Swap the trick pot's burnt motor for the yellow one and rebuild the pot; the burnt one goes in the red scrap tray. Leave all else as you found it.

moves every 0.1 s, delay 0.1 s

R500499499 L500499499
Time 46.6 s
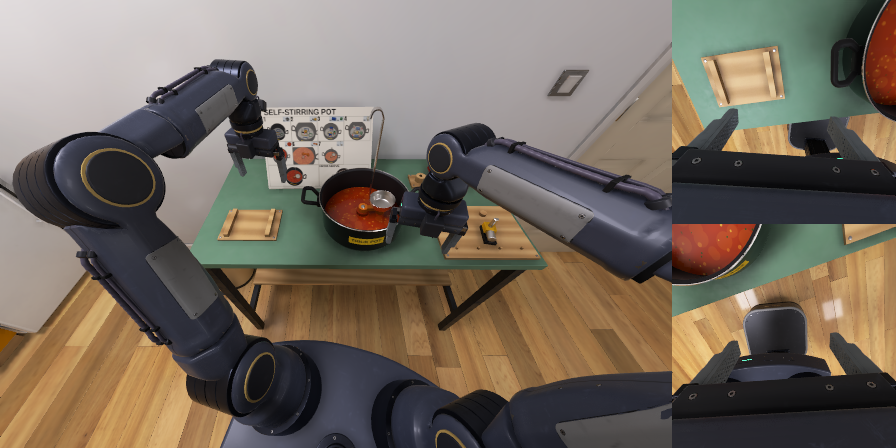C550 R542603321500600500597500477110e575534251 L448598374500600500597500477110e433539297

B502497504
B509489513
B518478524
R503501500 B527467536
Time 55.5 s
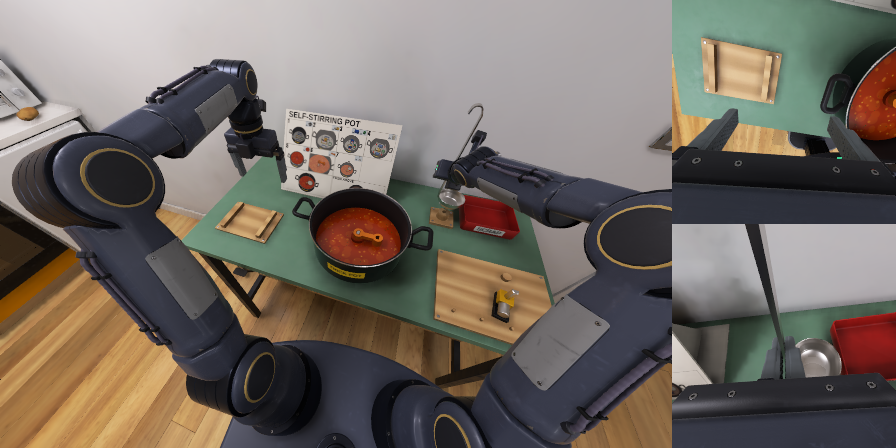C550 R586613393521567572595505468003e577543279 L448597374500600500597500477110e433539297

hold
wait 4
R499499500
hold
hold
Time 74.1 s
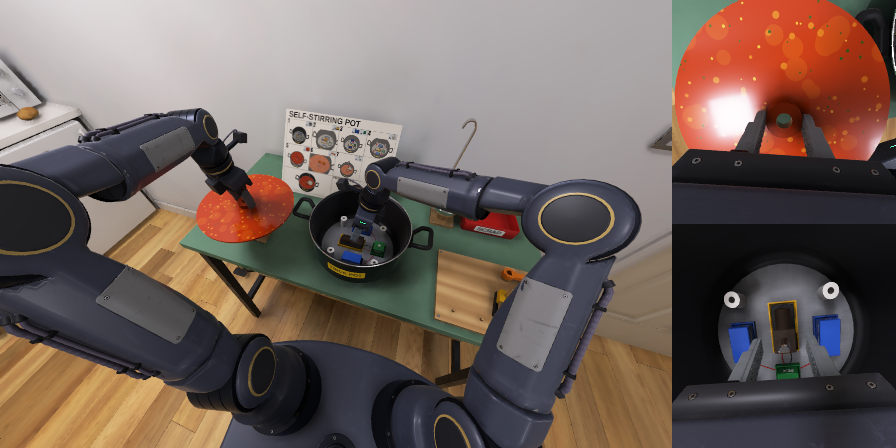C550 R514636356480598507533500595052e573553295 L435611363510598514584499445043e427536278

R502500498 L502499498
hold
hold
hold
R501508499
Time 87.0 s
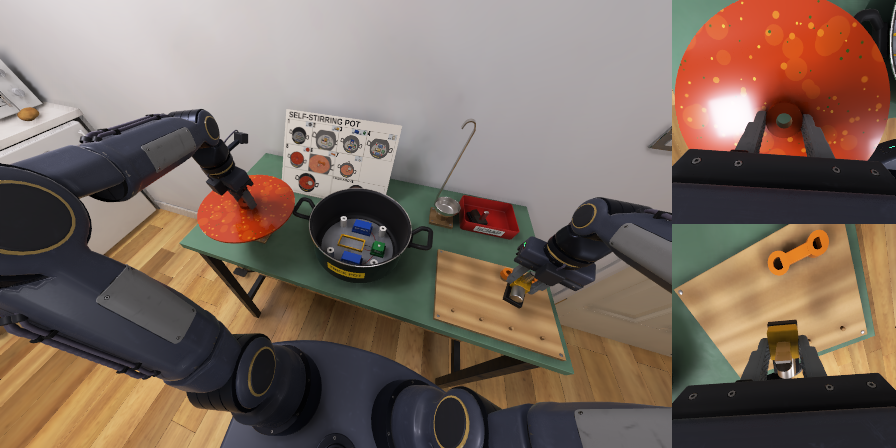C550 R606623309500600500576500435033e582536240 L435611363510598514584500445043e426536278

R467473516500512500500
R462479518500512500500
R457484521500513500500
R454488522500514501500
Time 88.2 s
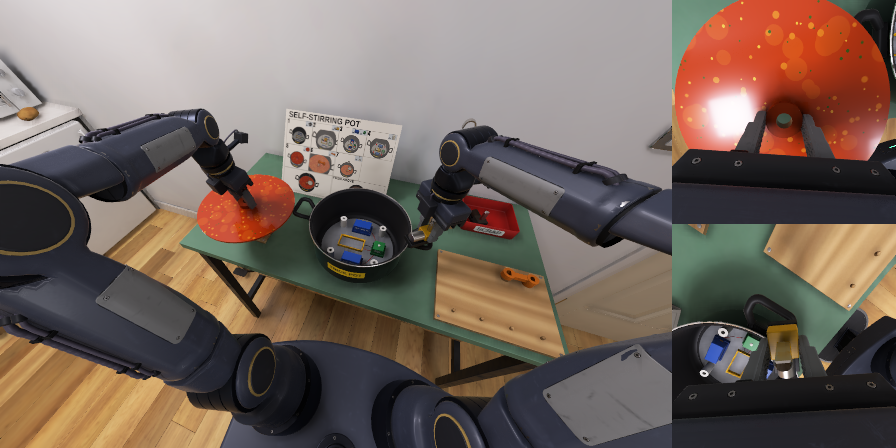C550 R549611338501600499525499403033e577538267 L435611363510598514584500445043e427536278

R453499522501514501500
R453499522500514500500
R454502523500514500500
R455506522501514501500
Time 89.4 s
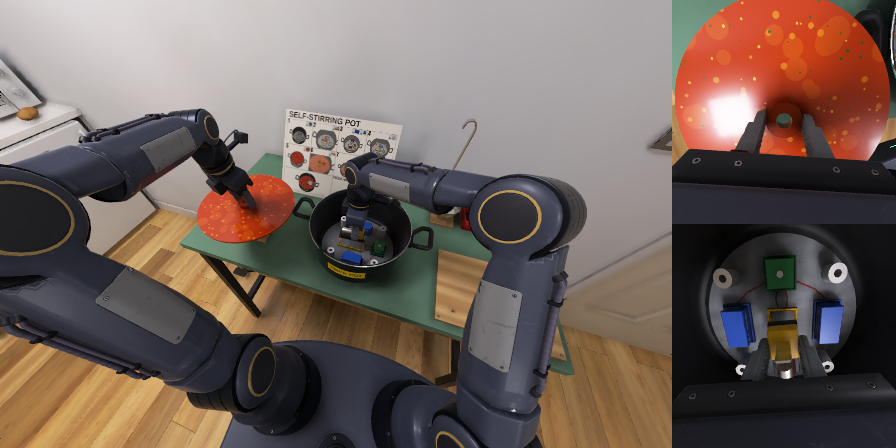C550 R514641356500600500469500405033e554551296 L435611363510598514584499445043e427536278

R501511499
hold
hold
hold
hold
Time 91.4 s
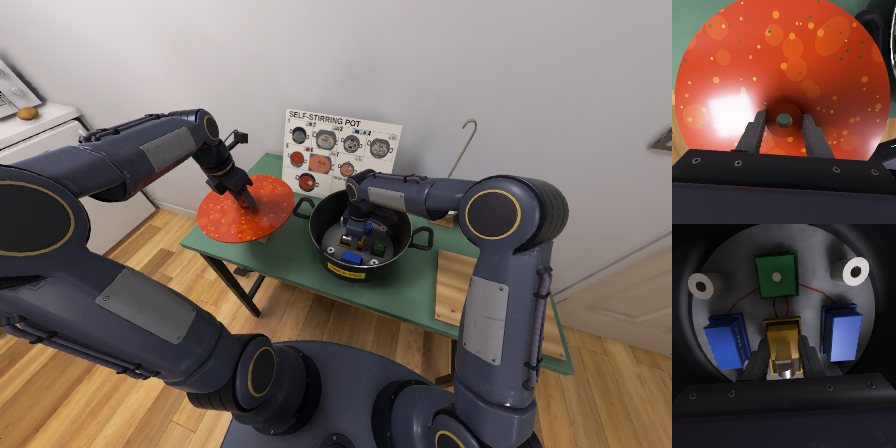C550 R514648356499600500468500405033e554553298 L435611363510598514584499445043e427536278

hold
R501500499500500500517
hold
hold
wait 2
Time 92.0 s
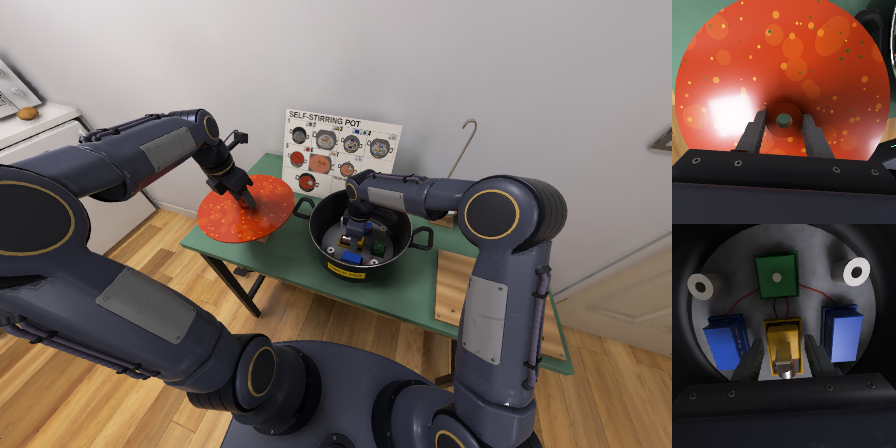C550 R514649356499600500468500405050e554553299 L435611363510598514584499445043e427536278

hold
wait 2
R500488499
R500475499
R501460499e506491489
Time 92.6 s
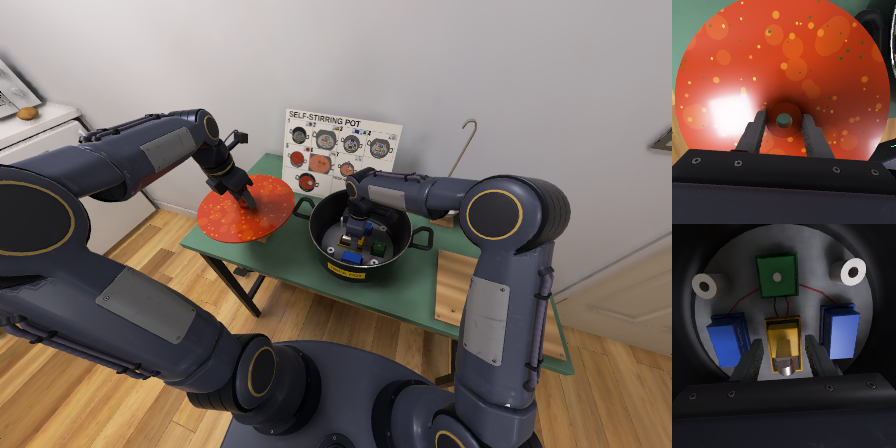C550 R514644356499600500467500405050e554551297 L435611363510598514584499445043e427536278

R502451498e507489487 L502498498
R509450497e508488485 L512498498
R515454495500500500497e510488484 L525498497
R527463492 L539498495
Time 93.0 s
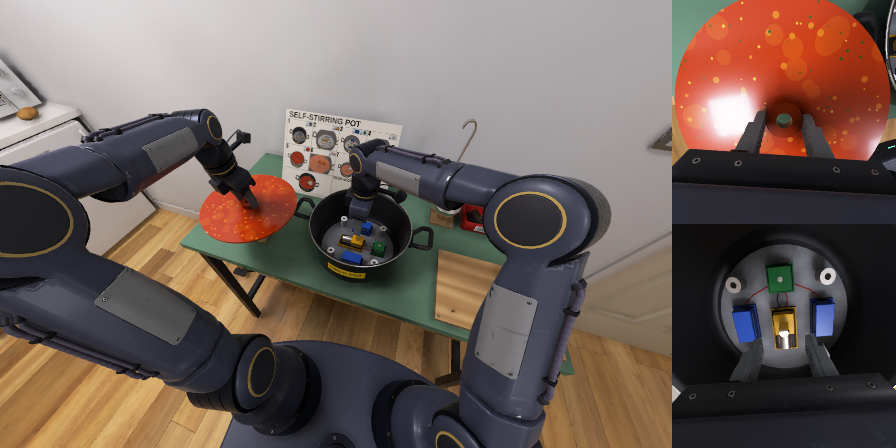C550 R518624355499600500468500405050e558546290 L440611363510598514584500445043e427535278

R536473489500500499496 L549498494
R545486486 L552497494
R551494485 L553497494
R554498484 L553497494
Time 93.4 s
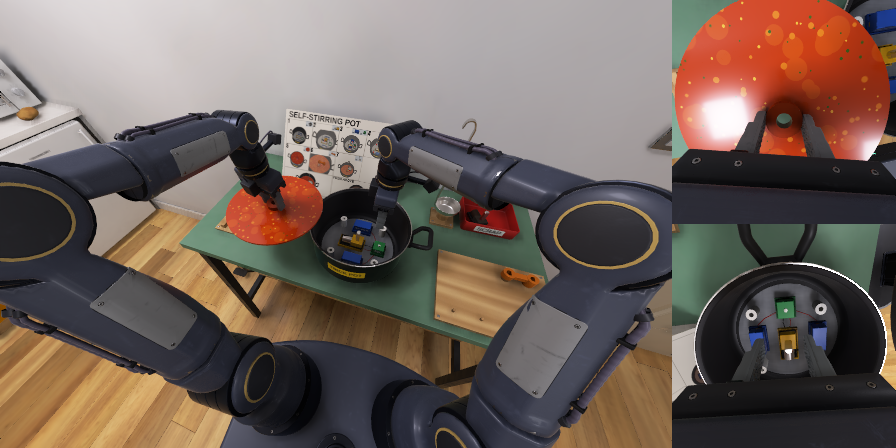C550 R535616350500600501468501405046e567541280 L461610360510599514584500445043e429535280

R554499484 L553498494
R554499484 L553498494
R553499484499500500497 L552498494
R553499484 L552498494
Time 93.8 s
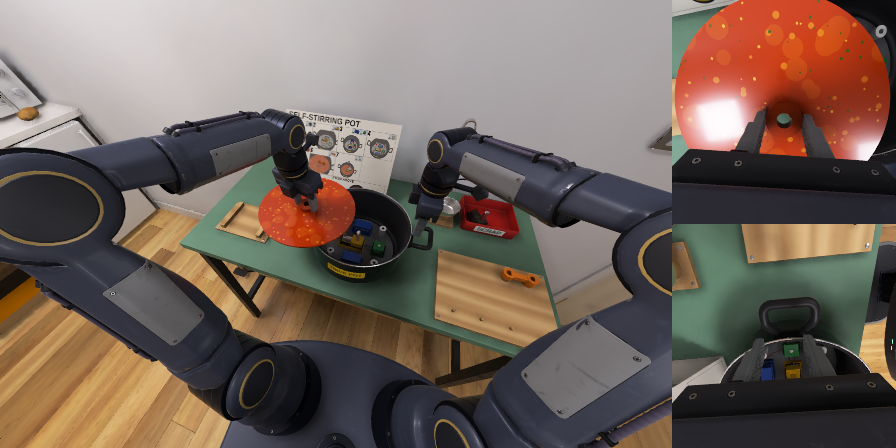C550 R558616344499600500468500405046e576539270 L483610358509599514584500445043e433536287

R555500484 L553498494
R554499484500500500496 L552498494
R552499484500500500497 L549500494
R553500484 L544507495
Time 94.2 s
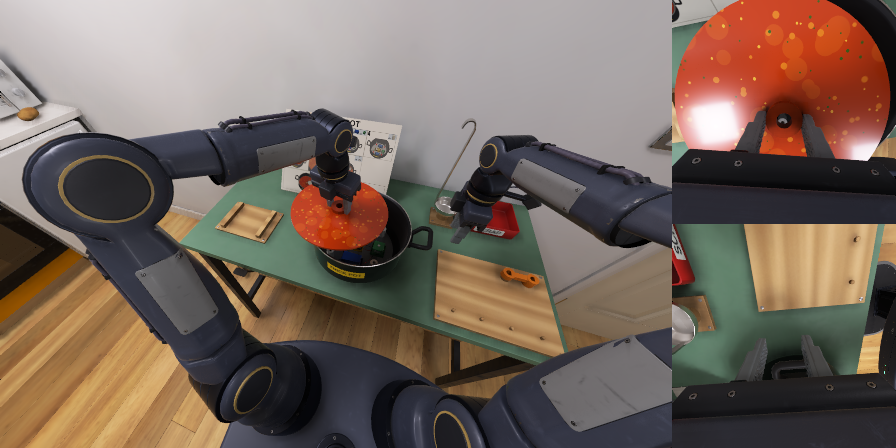C550 R578616338499600500468500405040e580538263 L503610356509599514584500445043e440536294

R553501484500500499500 L534515496
R552501485 L519523498
R553503484 L507528498
R551507484 L500528499
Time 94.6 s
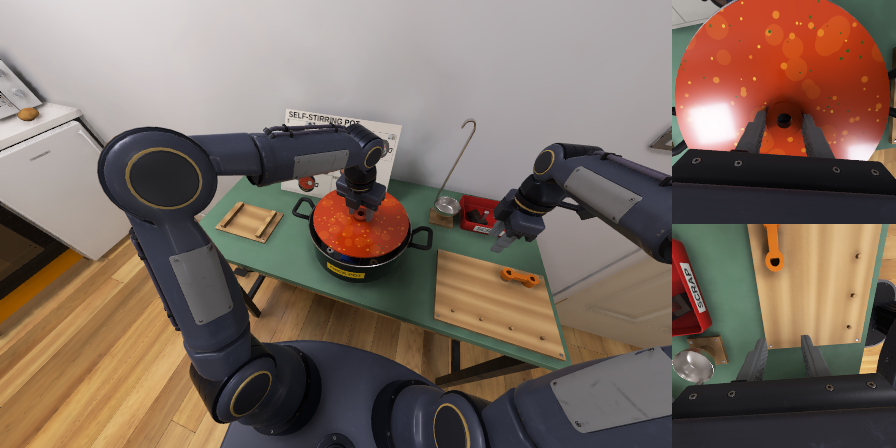C550 R603617331499600500468500405040e585538257 L515619355510599514584500445043e450538301

R551510484500500499497e513506500 L499527499
R546515486 L499523499
R541520488 L499520499
R530525491500500500496 L499510499
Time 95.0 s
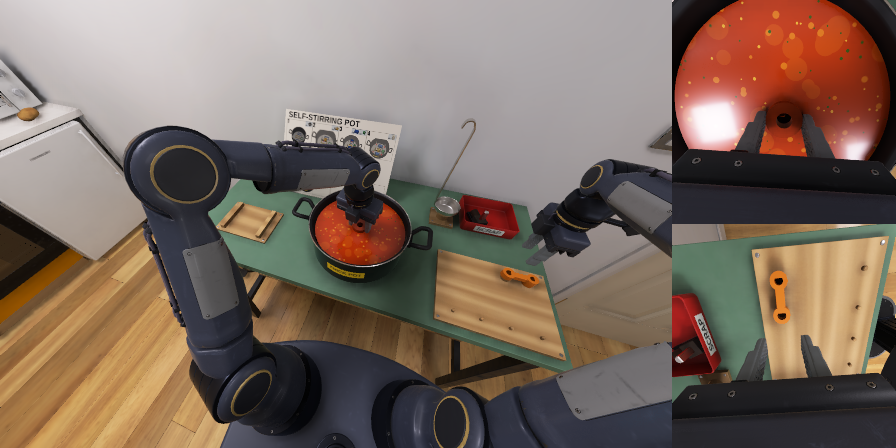C550 R624624325500600500468500405037e590541258 L515630355510599514584500445043e452540304

R521529493 L498503499
R510529496
R503523498
R500513499
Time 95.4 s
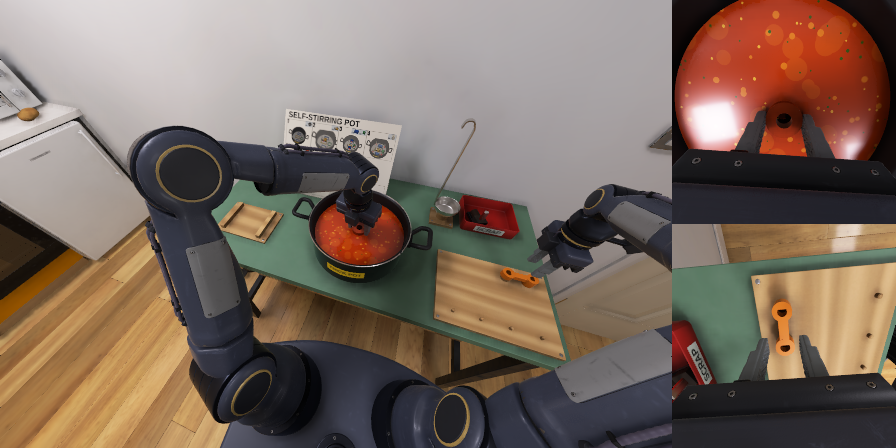C550 R630636323499600500468499405036e594544262 L515631355510598514584500445043e452540304

hold
hold
hold
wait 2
R497498500 L498499500
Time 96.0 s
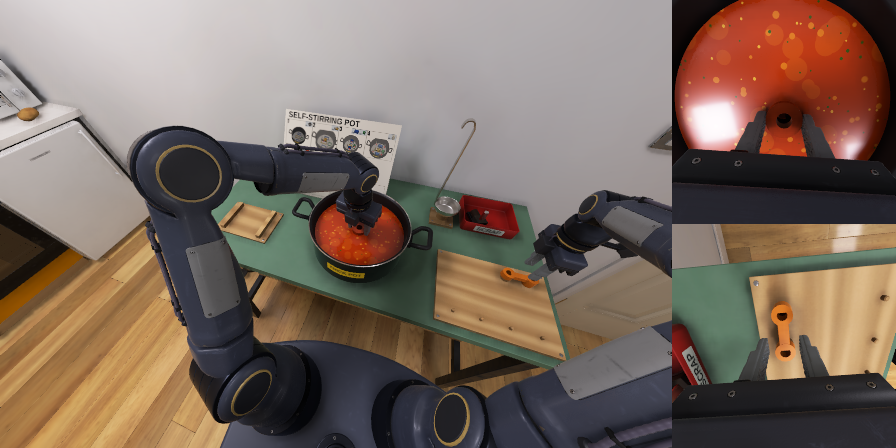C550 R630637323500600500468500405036e594545262 L515631355510598514584500445043e452540304

hold
R498499500
hold
hold
R499508499 L499505499
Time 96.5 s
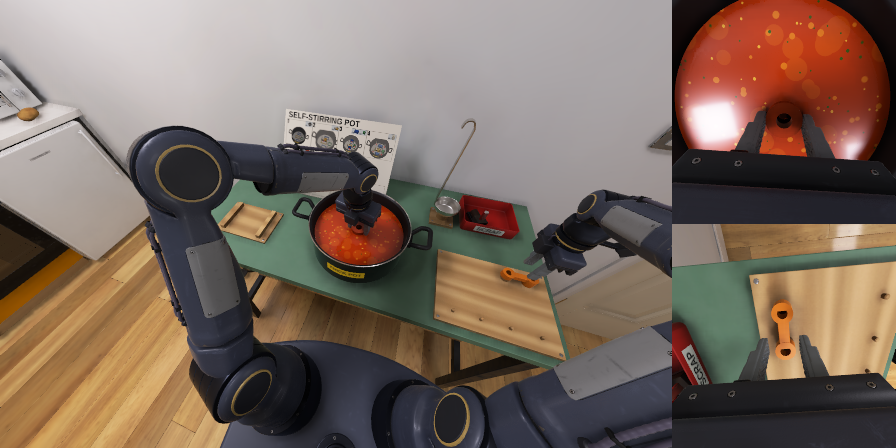C550 R629637323500600500468500405036e594544262 L515631355510599514584500445043e452540304

R498517500501501499500 L499510499
R499520500 L499513500
R499518499 L499513500
R499515499 L499512499
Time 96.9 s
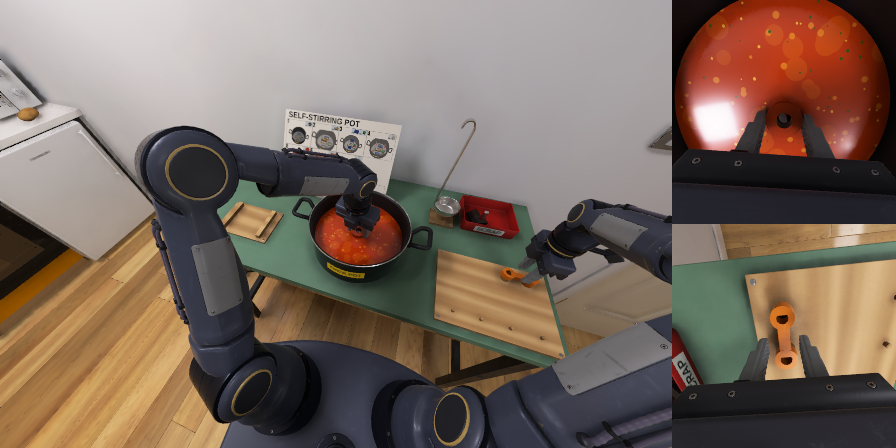C550 R629644324500600500467500406036e595546264 L515636355510599514584500445043e453541306

R498512499 L499512499
R499506499 L499511499
L499508499
L499503499
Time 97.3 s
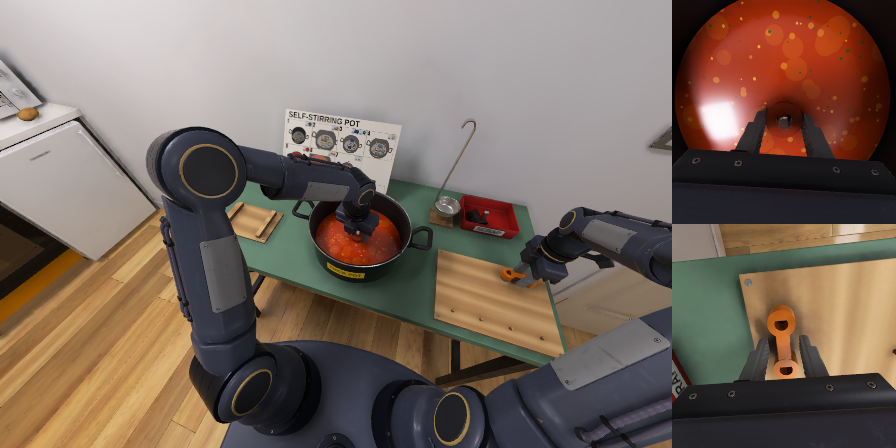C550 R629648323500600500467501406036e596547266 L515641355510599514584500445043e455542308

hold
hold
R499499500500500500464 L499500500500500500519
hold
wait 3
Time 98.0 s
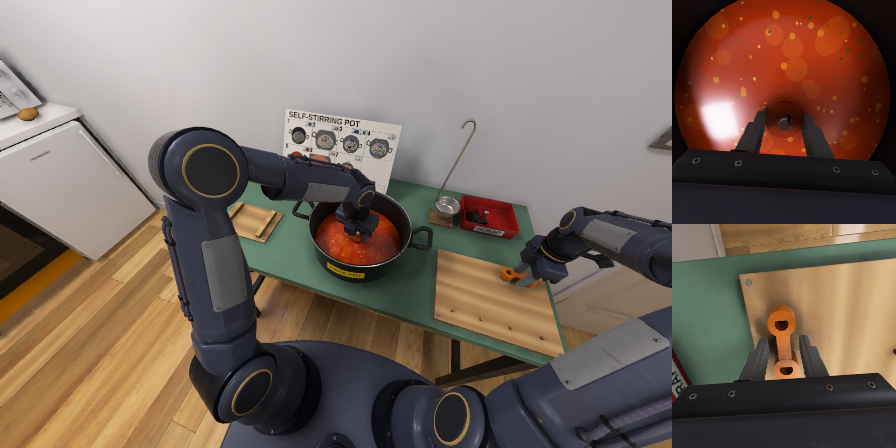C550 R629648324500600500467500406036e596547266 L515642356510598514584500445043e455542308

L499500499
hold
hold
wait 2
R499488499 L500486499
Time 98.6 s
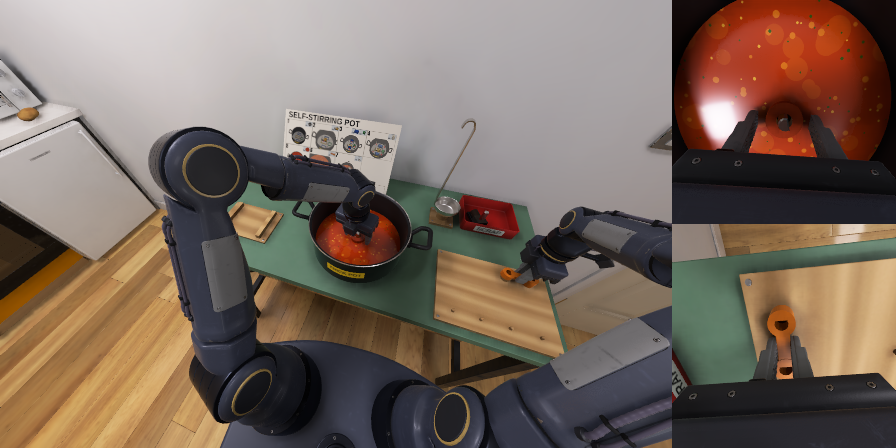C550 R629648324500600500467500406015e596547266 L515642355510599514584500445062e455542308

R499477499 L499472499
R498465499 L497459499
R497457500 L493453498
R492454502 L484454496
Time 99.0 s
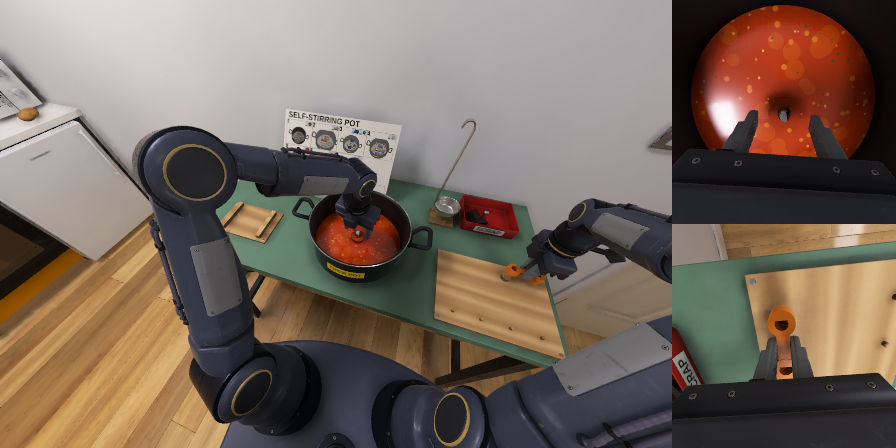C550 R629638324500600501467501406015e593543261 L514629355510598514584500445062e450539302

R485458503 L475464493
R476464506 L464475492
R469468508 L454484490
R462474509 L448492488
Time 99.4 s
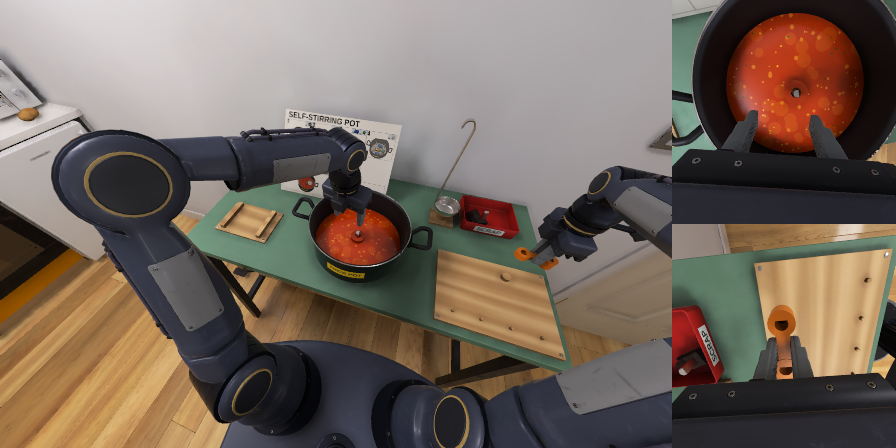C550 R621621326500600501467501406015e588540257 L502615353510598514584500445062e439536292

R456478511 L446496487
R451485512 L446498487
R449489513 L446498488
R448493514 L446497488
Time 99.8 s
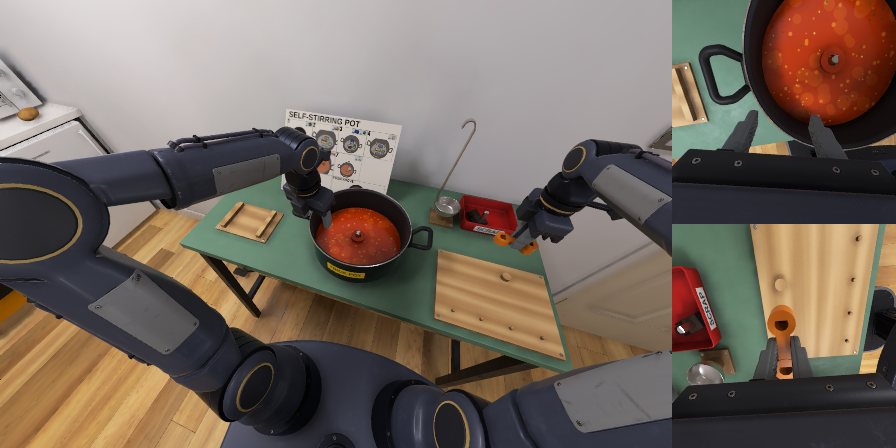C550 R603613331501600500467501406015e584538256 L479614348510598514584499445062e428535276

R449496514 L447497488
R447498513 L447498487
R448499513e495502514 L451498488
R447499513 L460498490
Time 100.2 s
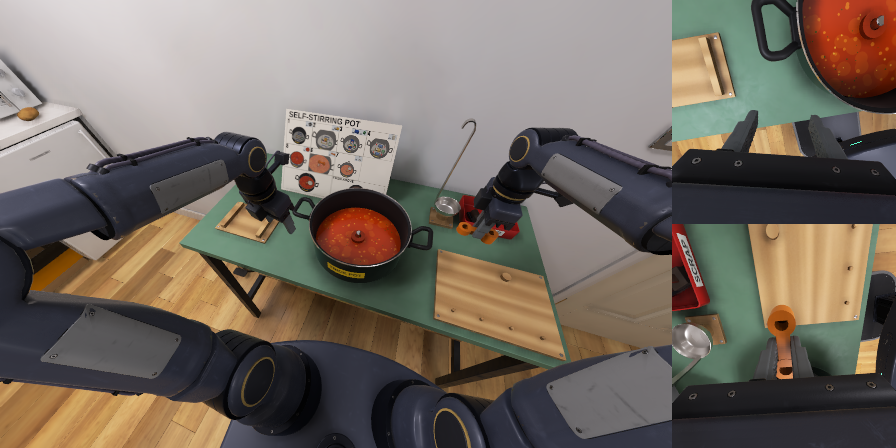C550 R583611337501600500467501406015e581537260 L460613344510598514584499445062e424535265

R448499514 L472498493
R448499514 L486499496
R449500513
R447500513
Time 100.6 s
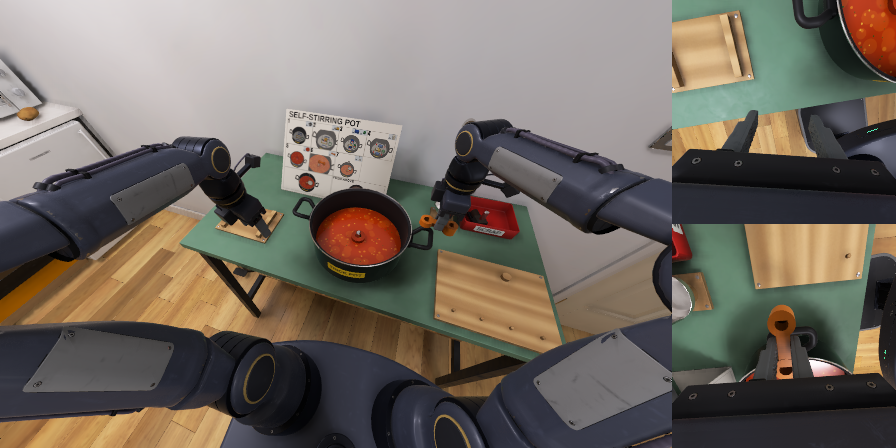C550 R558611344501600500467500406015e576539270 L447612341510598514584499445062e423536258

R448500513 L500499499
R449502513
R450506512
R458514510
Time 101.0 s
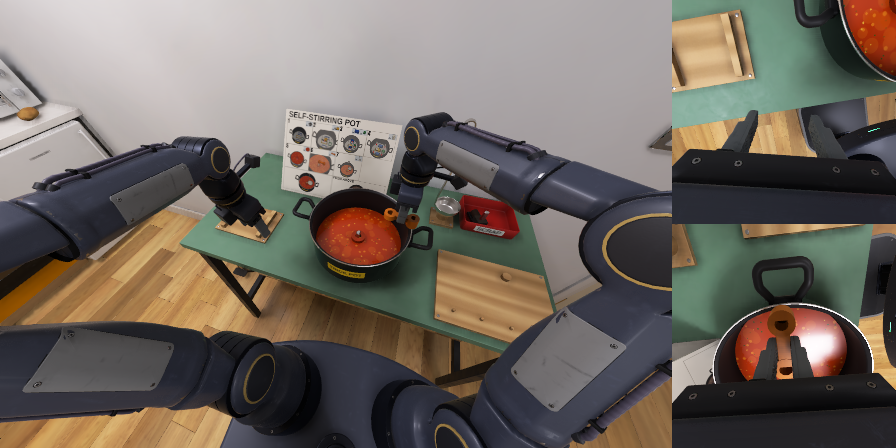C550 R536612350501600500467500406015e566541280 L447612341510599514584500445062e423536258

R466524508
R478535505
R489539503
R497533500
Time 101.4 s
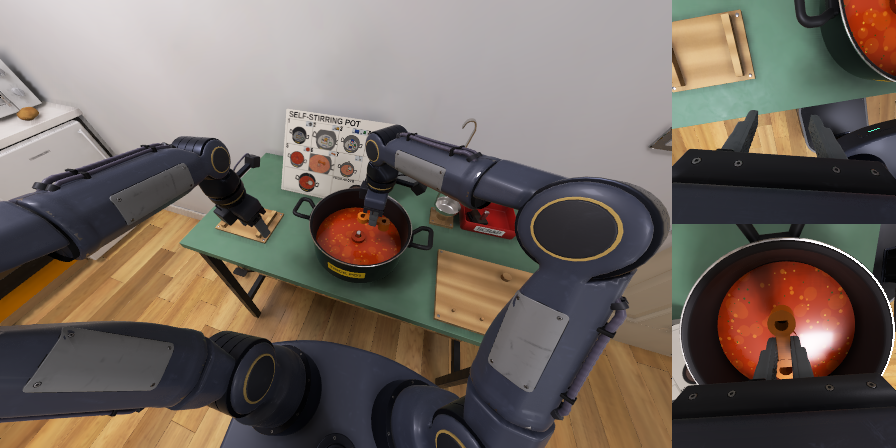C550 R523624353501600500467500406015e560545288 L447612341510599514584500445062e423536258

R500524499e502506509
R501512499
hold
hold
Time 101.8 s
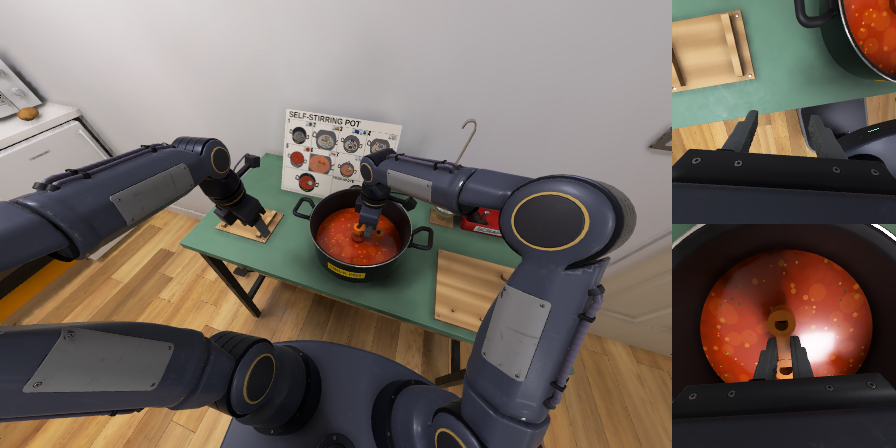C550 R522633353500600500467501406015e561547290 L447612341510598514584500445062e423536258

hold
hold
R501500499
R502500498 L502499498
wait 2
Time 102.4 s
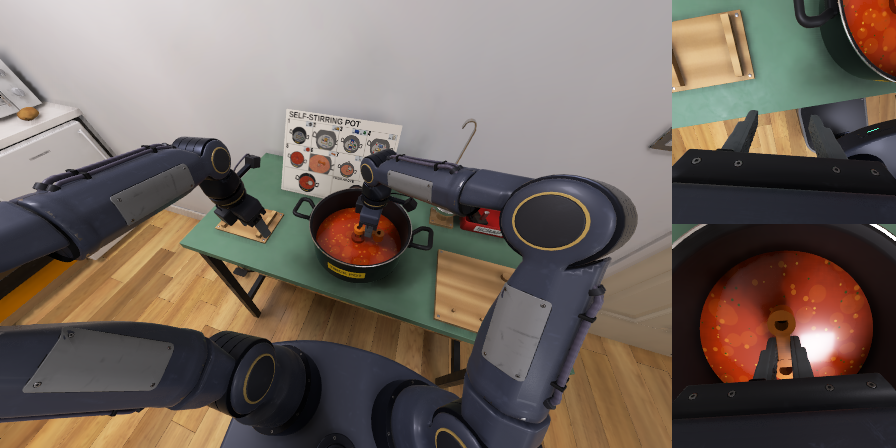C550 R523633353501600500467501406015e561547290 L447612340510599514584499445062e423536258

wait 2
R500501500500499500500
R500504500
R500505499
R501505499500500501500
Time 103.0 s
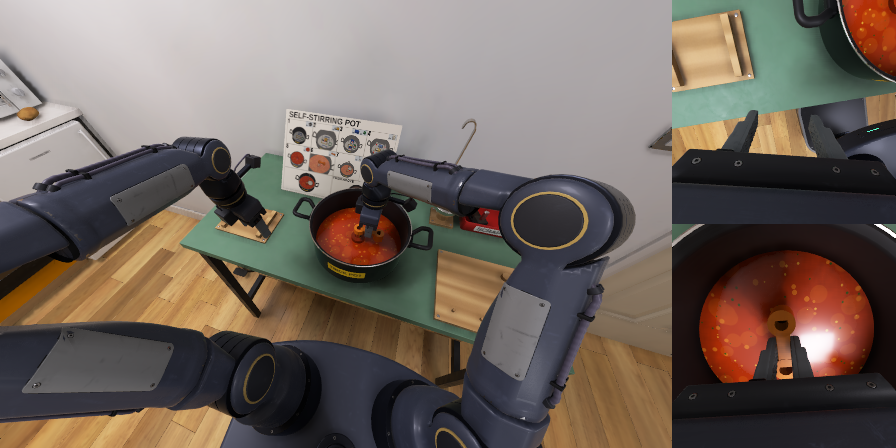C550 R523634353501600500468500405015e561547291 L447612340510598514584500445062e423536258

R501505499
R501505499
R500505499
R500505499
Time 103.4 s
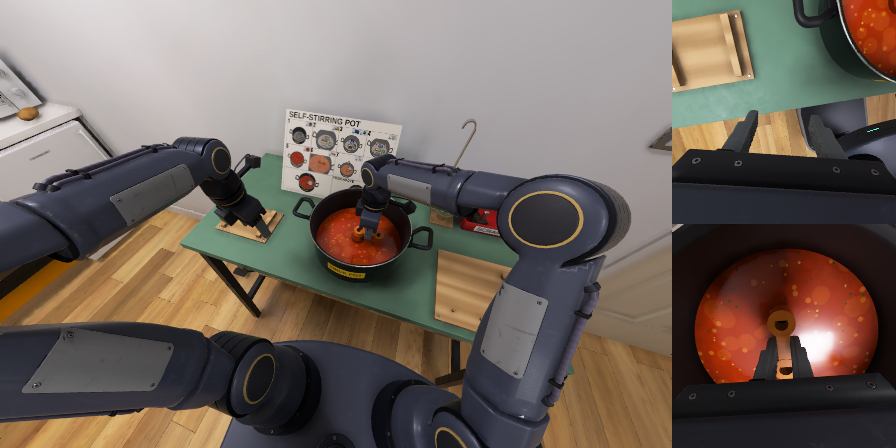C550 R523637353500600500468500405015e561548292 L447612340510598514584500445062e423536258

R501505499
R501504499
R500502499
hold
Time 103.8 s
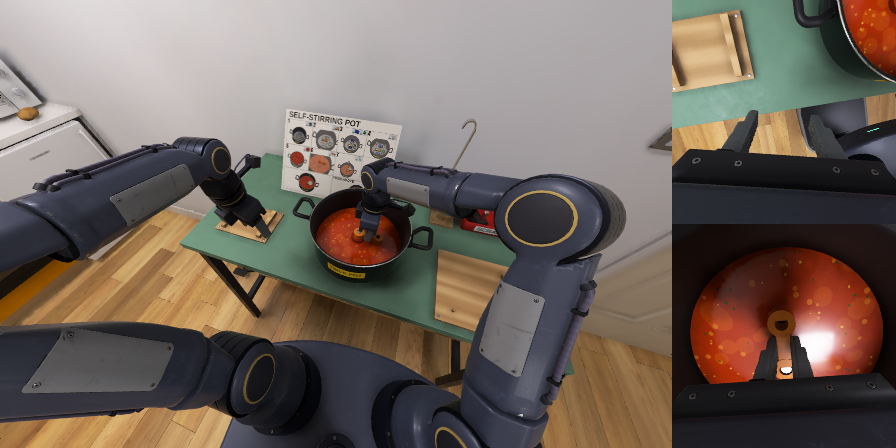C550 R523639353500600500468500405015e561548292 L447612340510598514584500445062e423536258

hold
R501500499500500500500
hold
R501501499
hold
hold
R501499499
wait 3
R500499499500500500521
hold
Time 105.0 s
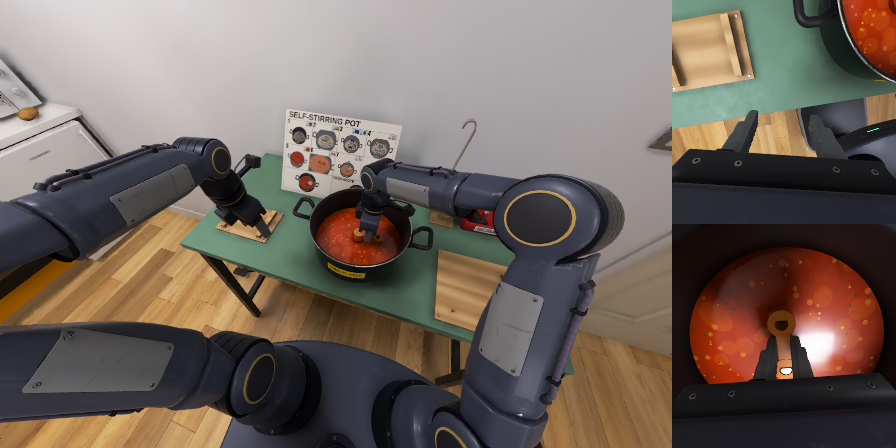C550 R523639353500600500468500405015e561548292 L447612340510599514584500445062e423536258

hold
hold
hold
hold
hold
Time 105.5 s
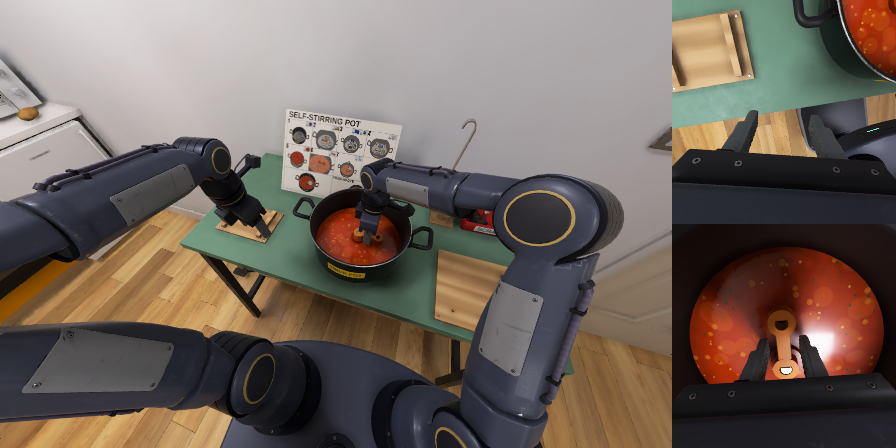C550 R523639353500600500468500405036e560548293 L447612340510598514584500445062e423536258

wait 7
R500488498
R500477498500499500500
R501471499502495497500
R503470500503491495500
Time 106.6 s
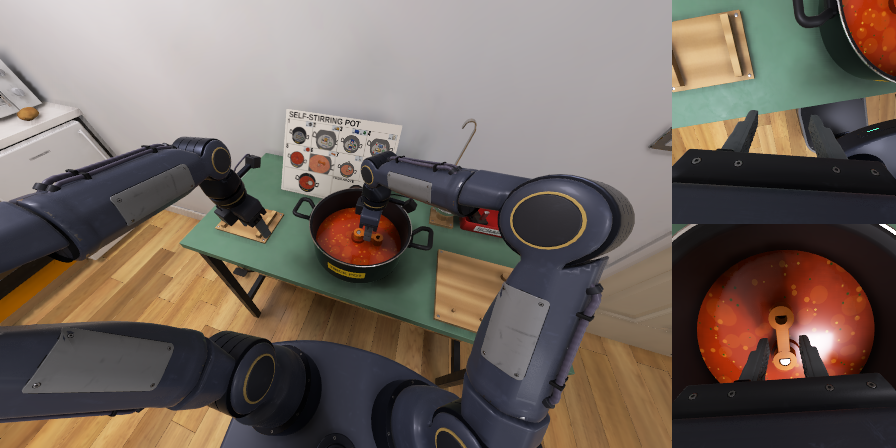C550 R523631353501600501471501404036e560546290 L447612340510599514584500445062e423536258

R505470501504487493500
R508471502505485492500
R512473504505484491500
R517474505505484490500
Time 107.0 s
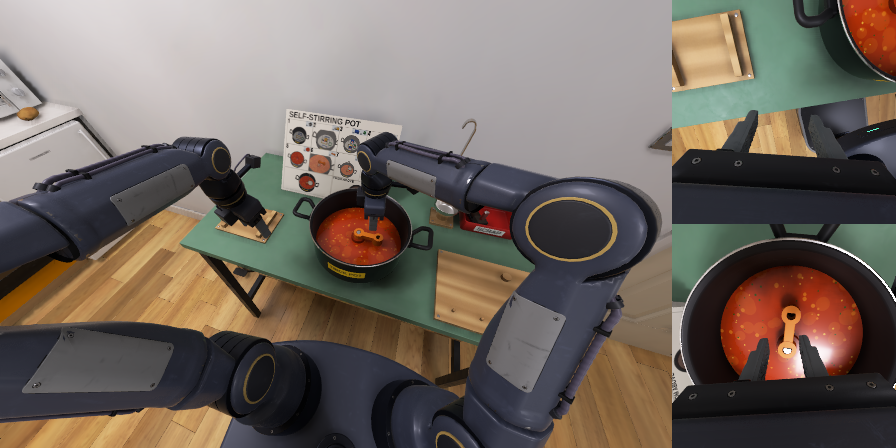C550 R525620354510599508489509401036e560543286 L447612340510599514584500445062e423536258

R521480506505484491500
R524484507505484491500
R527488508505484491500
R528490509505485491500
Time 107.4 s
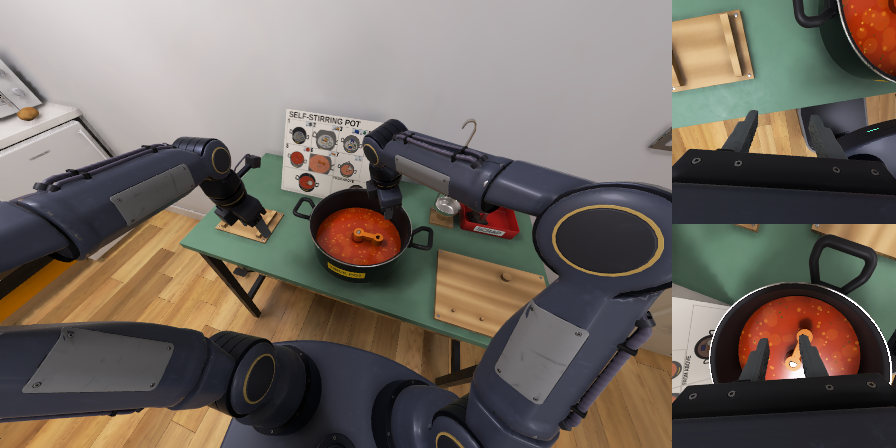C550 R536612358522596520518516403036e563540280 L447612340510598514584499445062e423536258

R529493509505485491500
R529495509506484491500
R529496509506484491500
R528496509505484491500
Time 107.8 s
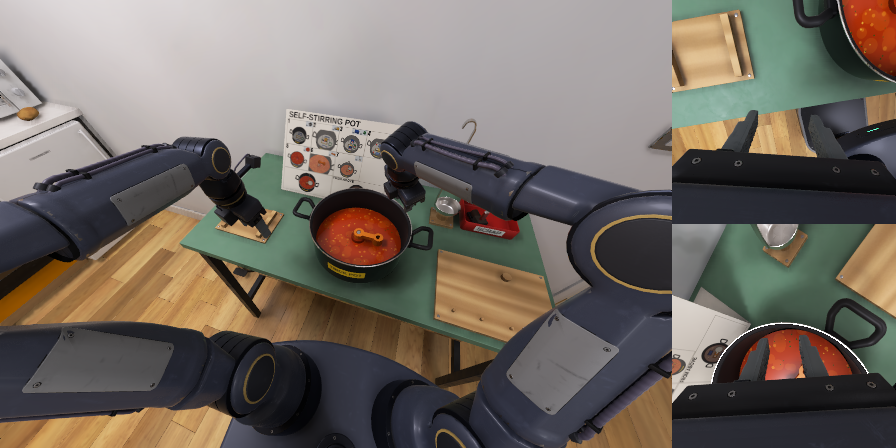C550 R547610362527591532539520410036e566539277 L447612340510599514584499445062e423536258

R528496509505484491500
R528495509505484492500
R529495509505484491500
R528495509505484491500
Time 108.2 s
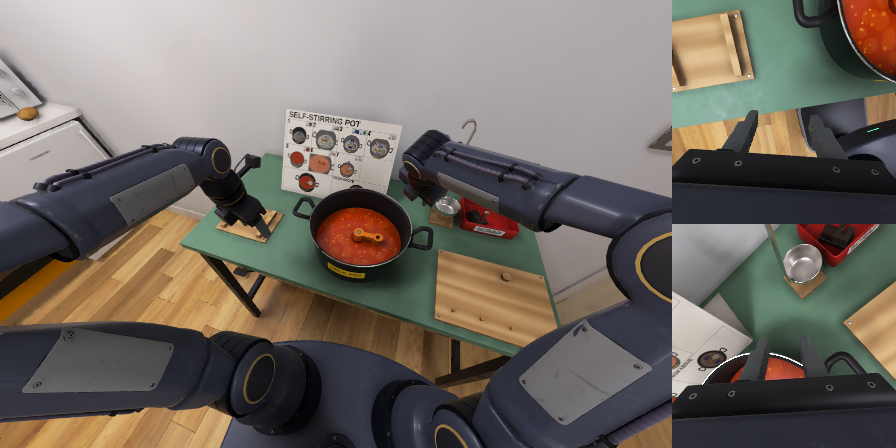C550 R560608367529584546564519426036e572538270 L447612340510598514584500445062e423536258

R527496509506484491500
R527496509506485492500
R526497510505485491500
R525498511505484491500
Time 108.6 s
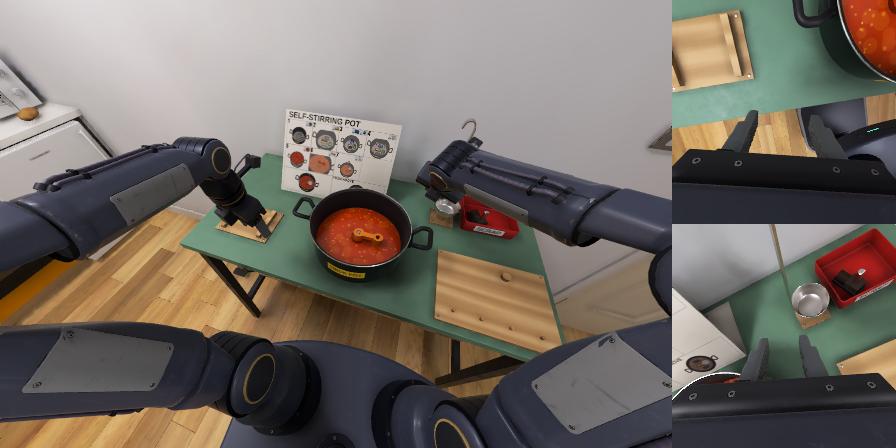C550 R572607372528576559582514444036e577537266 L447612341510598514584500445062e423536258

R524501513505484491500
R523503515505485492500e513505501
R516508516504488494500
R509509514503492496500
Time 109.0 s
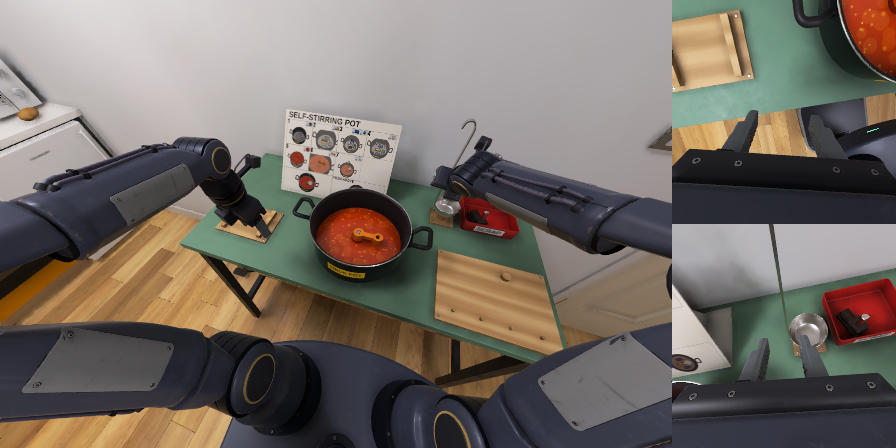C550 R580608377523569568592507462036e581539265 L447612341510598514584500445062e423536258

R504506508502496498500
R502502502501498499500
hold
hold
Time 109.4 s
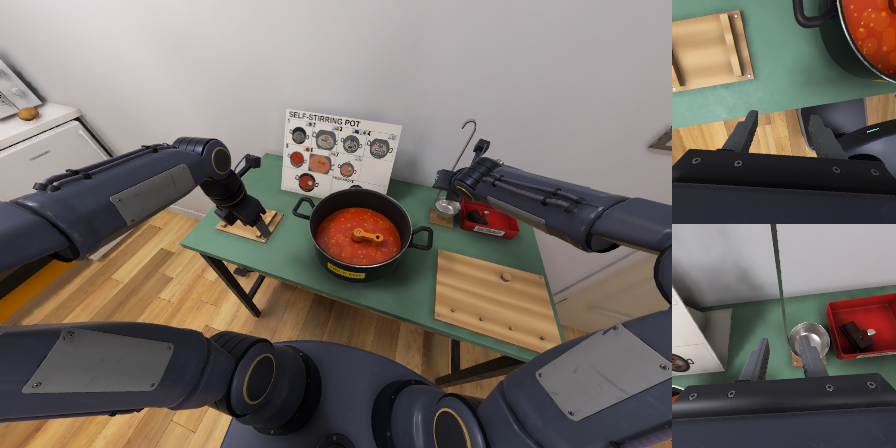C550 R582611380520567571595505469036e582540268 L447612340510598514584500445062e423536258

R503506508
R506514517501501500500
R508519523 L500500500
R507518523
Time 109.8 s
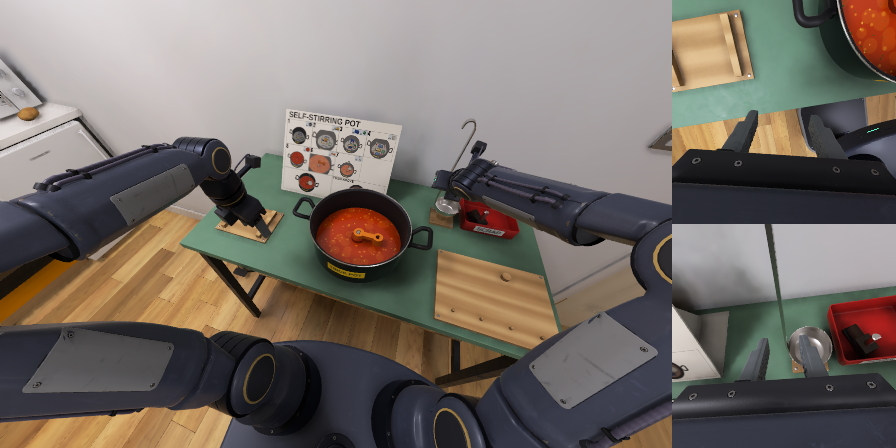C550 R584616387521567572595505468036e582543275 L447612341510599514584500445062e423536258

R507515518
R504510513
R502504506
hold
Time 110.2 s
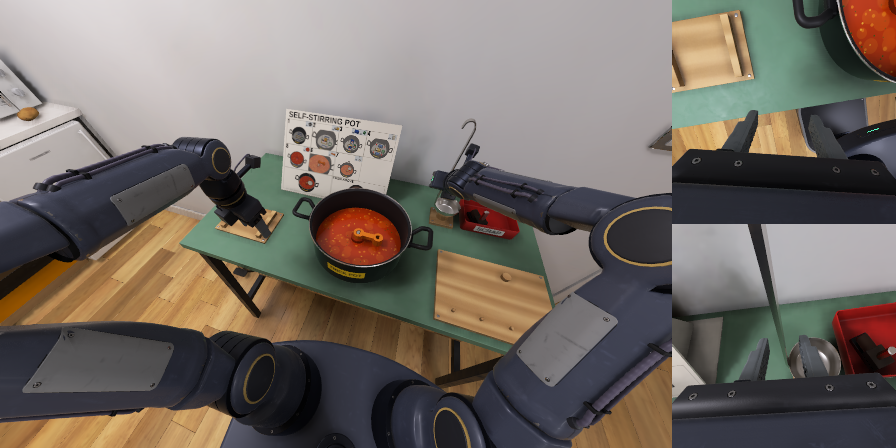C550 R586621393521567572594505468036e582547281 L447612340510598514584500445062e423536258

hold
R500499499500500500464
hold
hold
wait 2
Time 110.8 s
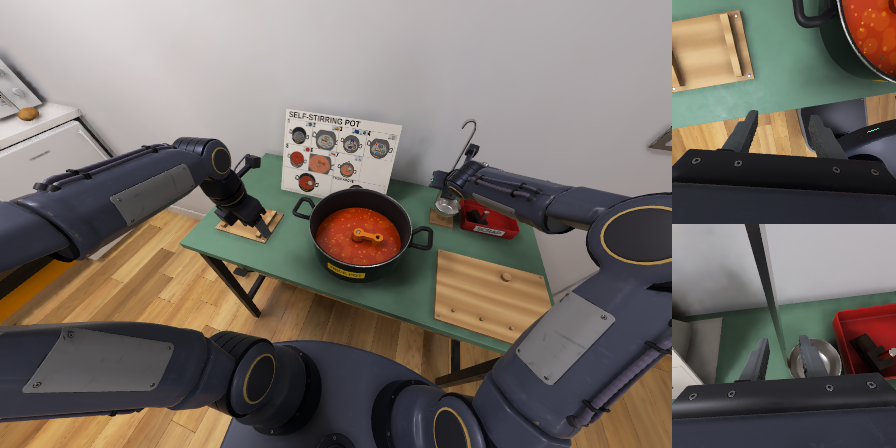C550 R586621393521567572594505468032e582547281 L447612340510599514584500445062e423536258

hold
hold
hold
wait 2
R500492499
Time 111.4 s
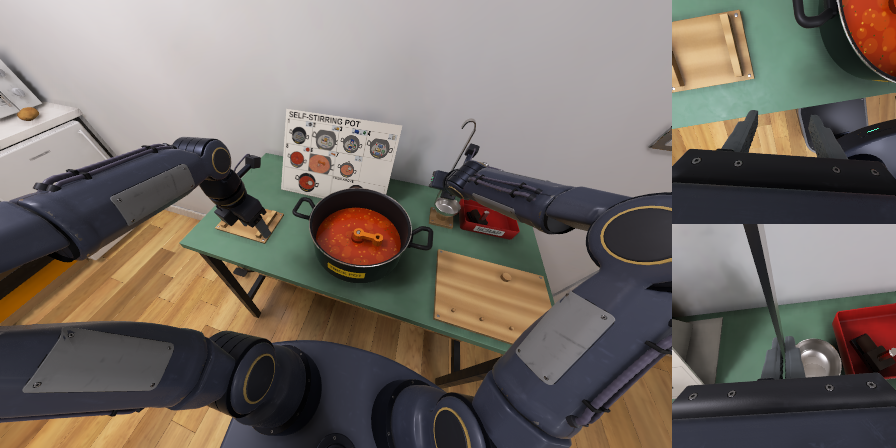C550 R586621393521567572594505468003e582547281 L447612341510599514584500445062e423536258

R500483499
R500472499
R500464499
R498456497
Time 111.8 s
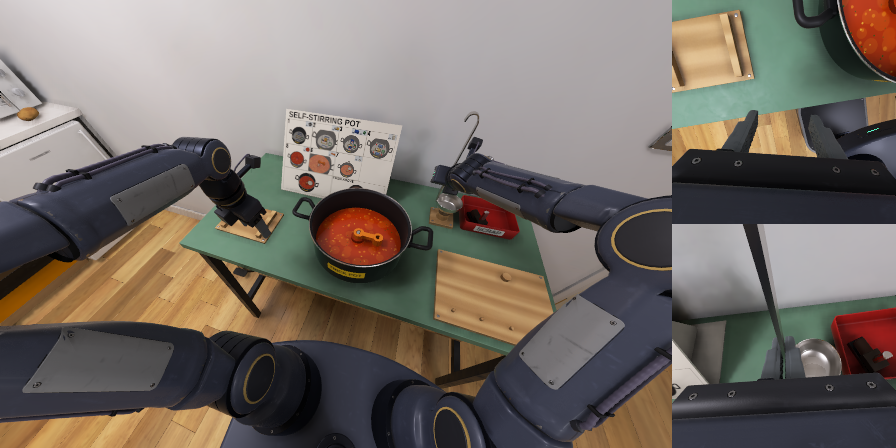C550 R586613393521567572594505468003e583545278 L447612340510599514584500445062e423536258

R495453496
R488455493
R480461489
R470467483
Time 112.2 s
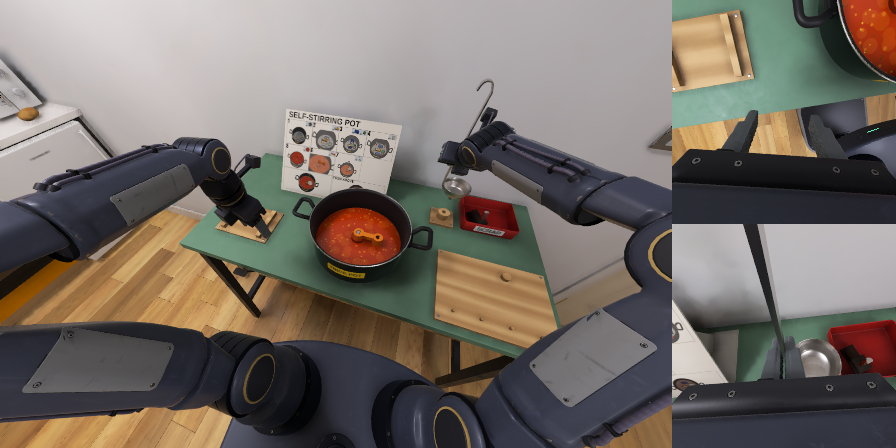C550 R583596392521567571595505468003e583543273 L447612340510599514584500445062e423536258

R462473478
R456481475
R454488474
R452492473
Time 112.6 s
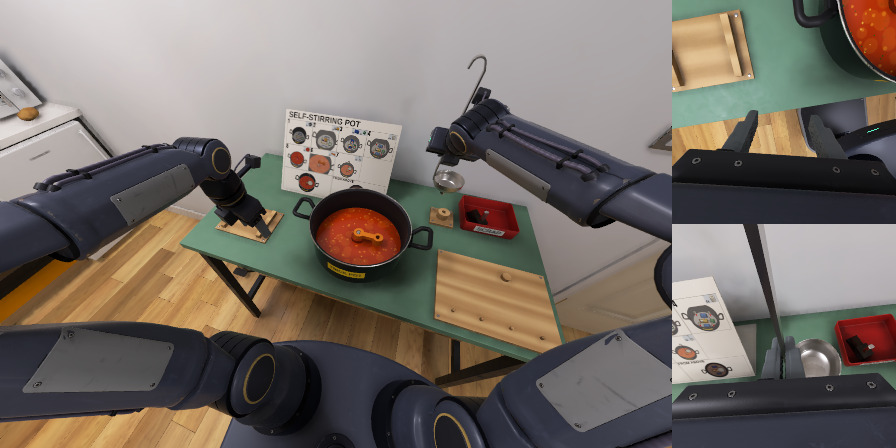C550 R568585383521567572594505468003e578538267 L447612341510599514584500445062e423536258

R452495472
R451497472e492496495
R451498472
R452500472
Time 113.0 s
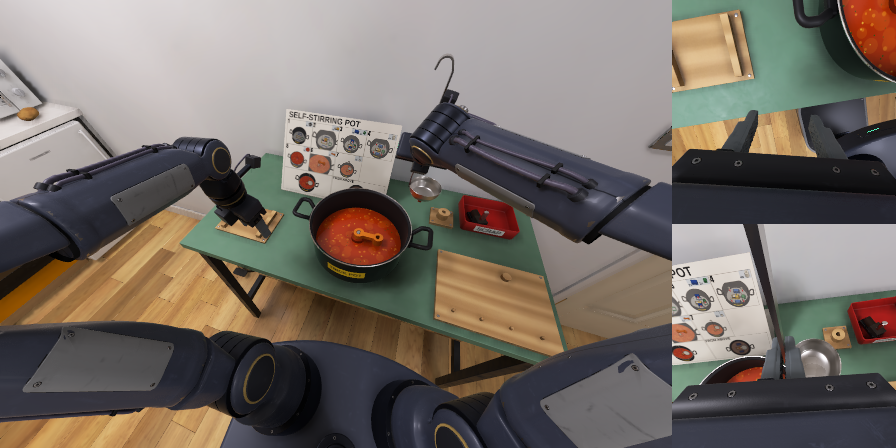C550 R545582371521566572594505468003e573535262 L447612341510599514584500445062e423536258

R453504473
R460513477
R466523481
R478533486
